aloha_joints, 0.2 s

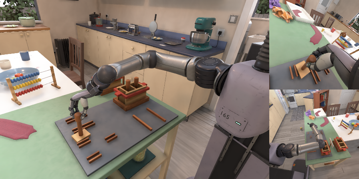R joints 73 78 107 105 -125 -63 84, 549 -332 123, 24 26 -94, 73 -68 -1, 21, tips 12 21 105, 18 55 106, 3 55 106, -11 48 102. Torso joints 744. Base. Camera 601 182 514, -44 -76 -48, -88 48 5
[1.283, 1.355, 1.859, 1.838, -2.178, -1.103, 1.475, 0.26, 0.012, 0.021, 0.105, 0.018, 0.055, 0.106, 0.003, 0.055, 0.106, -0.011, 0.048, 0.102, 0.744, 0.000, 0.000, 0.000]

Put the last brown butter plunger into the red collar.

[1.344, 1.353, 1.886, 1.840, -2.130, -1.178, 1.442, 0.08, 0.013, 0.026, 0.104, 0.018, 0.050, 0.105, 0.003, 0.055, 0.105, -0.011, 0.048, 0.102, 0.744, 0.000, 0.000, 0.000]
